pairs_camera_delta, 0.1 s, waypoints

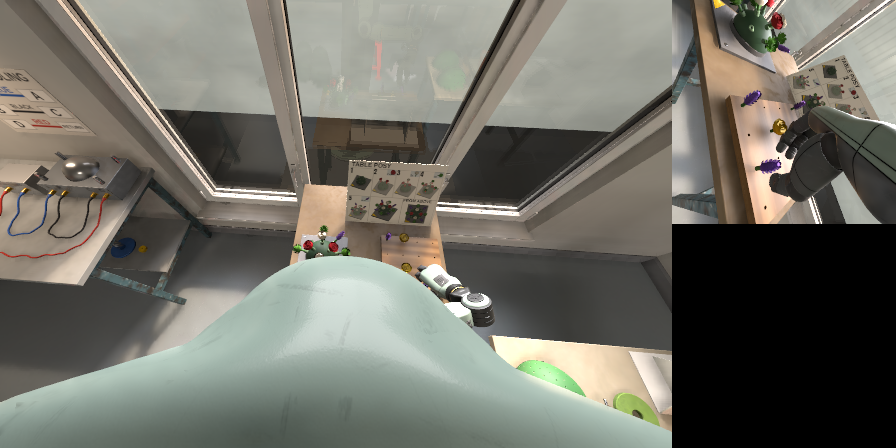R 357 231 866, 24 33 91, -54 -73 41, 35, tips 19 29 148, 31 83 150, 8 83 150, -13 48 79. Base. Camera 943, 0 -49 -87

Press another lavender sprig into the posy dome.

position x=+0 y=+9 z=+17 rotation rx=+0.4 ry=+0.1 rz=-0.1 grip=-6 thumb thumb_x=+0 thumb_y=+4 thumb_z=+0 index index_x=+0 index_y=-6 index_z=+0 middle middle_x=+0 middle_y=-4 middle_z=+0 ring ring_x=+0 ring_y=+0 ring_z=+0 | base forward=+0 left=+0 turn_left=+0.1
